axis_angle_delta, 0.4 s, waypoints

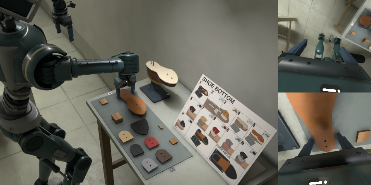R 465 -181 22, 1 1 -100, -98 18 0, 78. L 328 130 315, 0 0 -100, 0 -100 0, 110. Base. Camera -353 -1172 1077, 53 57 -63, 73 -68 0

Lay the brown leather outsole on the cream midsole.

right position: 0.0 0.0 0.1; rotation: -0.95 0.21 -0.22 0.1; gripper: 5.6
left position: 0.0 0.0 0.1; rotation: -0.62 -0.73 0.28 0.1
base: 0.0 0.0 0.0
